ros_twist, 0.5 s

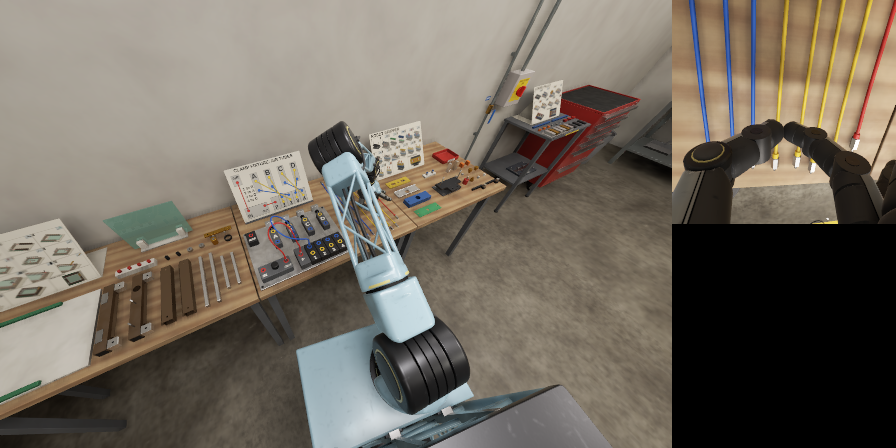R 819 -257 962, 4 -14 -99, 21 -97 14, 0, tips 0 -12 176, 30 123 158, 0 9 178, -30 119 162. Base. Head -17 49. Camera 15 180 1835, 63 -20 -75, -30 -96 0

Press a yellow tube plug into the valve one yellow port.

twist: {linear: {x: 0.001, y: -0.007, z: -0.037}, angular: {x: 0.00, y: 0.01, z: -0.04}}
gripper: {position: 0.000}
thumb: {thumb_x: 0.000, thumb_y: 0.002, thumb_z: 0.000}
index: {index_x: 0.000, index_y: -0.020, index_z: 0.017}
middle: {middle_x: 0.000, middle_y: -0.005, middle_z: -0.001}
ring: {ring_x: 0.000, ring_y: -0.017, ring_z: 0.015}
cmd_vel: {linear: {x: 0.000, y: 0.000}, angular: {z: 0.000}}
head: {pan: 0.00, tilt: 0.00}
